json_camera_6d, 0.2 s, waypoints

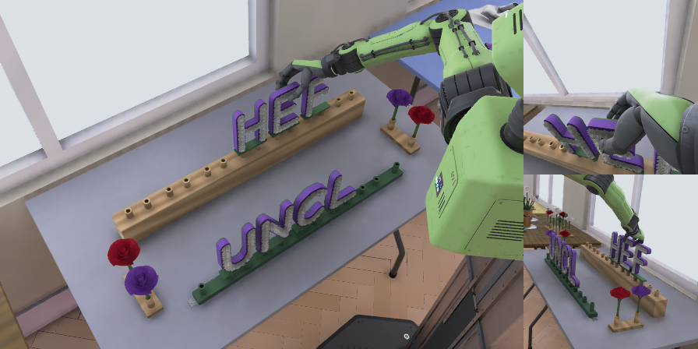R 70 -243 1493, -59 76 29, -58 -64 50, 40, tips 15 18 124, 21 72 125, 4 74 126, -12 77 122. Base. Camera 2055, 1 -62 -79
{"arm": {"position": [0.070, -0.243, 1.493], "rotation": [-0.565, -0.123, -0.816, -0.582, -0.642, 0.499], "gripper": 0.040, "thumb": [0.015, 0.018, 0.124], "index": [0.021, 0.072, 0.125], "middle": [0.004, 0.074, 0.126], "ring": [-0.012, 0.077, 0.122]}, "base": [0.000, 0.000, 0.000]}

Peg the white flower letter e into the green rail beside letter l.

{"arm": {"position": [0.070, -0.244, 1.493], "rotation": [-0.565, -0.122, -0.816, -0.583, -0.640, 0.500], "gripper": 0.033, "thumb": [0.015, 0.022, 0.124], "index": [0.021, 0.068, 0.125], "middle": [0.004, 0.069, 0.126], "ring": [-0.012, 0.071, 0.122]}, "base": [0.000, 0.000, 0.000]}
